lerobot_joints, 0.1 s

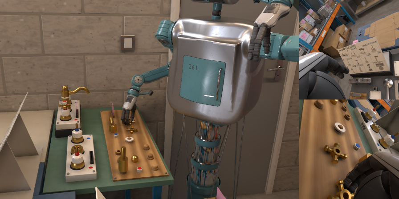R joints -52 4 40 118 67 -50 -57, 119 -406 17, 0 0 -100, 99 15 0, 28, tips 15 25 124, 21 68 125, 4 68 126. L joints 101 65 -49 116 86 -108 46, 401 318 530, 0 0 -100, -100 0 0, 96, tips 15 12 123, 21 -106 124, 4 -106 125. Torso joints 405. Base. Camera 1289 598 696, -75 -56 -34, -61 79 3
{"right_j1.pos": -52.0, "right_j2.pos": 4.0, "right_j3.pos": 39.5, "right_j4.pos": 118.4, "right_j5.pos": 66.7, "right_j6.pos": -49.8, "right_j7.pos": -57.3, "right_grip.pos": 29, "right_thumb_x.pos": 15.2, "right_thumb_y.pos": 24.6, "right_thumb_z.pos": 124.4, "right_index_x.pos": 20.9, "right_index_y.pos": 67.6, "right_index_z.pos": 125.3, "right_middle_x.pos": 4.2, "right_middle_y.pos": 67.6, "right_middle_z.pos": 125.7, "left_j1.pos": 101.4, "left_j2.pos": 65.3, "left_j3.pos": -48.9, "left_j4.pos": 116.4, "left_j5.pos": 85.7, "left_j6.pos": -108.0, "left_j7.pos": 46.2, "left_grip.pos": 100, "left_thumb_x.pos": 15.2, "left_thumb_y.pos": 12.0, "left_thumb_z.pos": 123.1, "left_index_x.pos": 21.2, "left_index_y.pos": -105.7, "left_index_z.pos": 124.2, "left_middle_x.pos": 4.1, "left_middle_y.pos": -106.2, "left_middle_z.pos": 125.3, "t1.pos": 405.3, "forward.pos": 0.0, "left.pos": 0.0, "turn_left.pos": 0.0}

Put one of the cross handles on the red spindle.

{"right_j1.pos": -52.1, "right_j2.pos": 4.7, "right_j3.pos": 40.8, "right_j4.pos": 125.3, "right_j5.pos": 62.9, "right_j6.pos": -53.5, "right_j7.pos": -49.4, "right_grip.pos": 14, "right_thumb_x.pos": 15.8, "right_thumb_y.pos": 34.2, "right_thumb_z.pos": 122.5, "right_index_x.pos": 20.9, "right_index_y.pos": 62.4, "right_index_z.pos": 124.0, "right_middle_x.pos": 4.1, "right_middle_y.pos": 63.0, "right_middle_z.pos": 124.3, "left_j1.pos": 101.4, "left_j2.pos": 65.2, "left_j3.pos": -48.9, "left_j4.pos": 116.4, "left_j5.pos": 85.6, "left_j6.pos": -108.0, "left_j7.pos": 46.2, "left_grip.pos": 100, "left_thumb_x.pos": 15.2, "left_thumb_y.pos": 12.0, "left_thumb_z.pos": 123.1, "left_index_x.pos": 21.2, "left_index_y.pos": -105.7, "left_index_z.pos": 124.2, "left_middle_x.pos": 4.1, "left_middle_y.pos": -106.2, "left_middle_z.pos": 125.3, "t1.pos": 405.3, "forward.pos": 0.0, "left.pos": 0.0, "turn_left.pos": 0.0}
